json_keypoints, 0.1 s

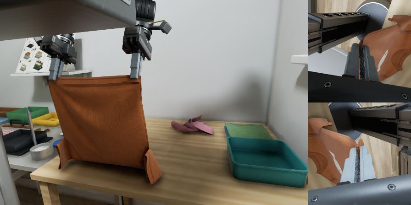R 274 -108 347, -46 0 -89, -89 0 46, 4. L 276 177 347, -47 0 -88, 88 0 -47, 4. Base. Camera -190 -298 388, 93 28 -24, 27 -96 -5
{"right": {"points": [329.1, -108.1, 453.1, 284.4, -108.1, 341.1, 262.8, -108.0, 352.3]}, "left": {"points": [332.0, 176.9, 452.9, 286.9, 176.6, 341.0, 265.2, 176.5, 352.4]}, "base": [0.0, 0.0, 0.000]}

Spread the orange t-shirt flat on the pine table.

{"right": {"points": [329.2, -106.6, 471.0, 281.8, -106.4, 359.9, 258.9, -106.3, 372.9]}, "left": {"points": [332.1, 178.4, 470.7, 284.3, 178.4, 359.9, 261.3, 178.2, 372.9]}}
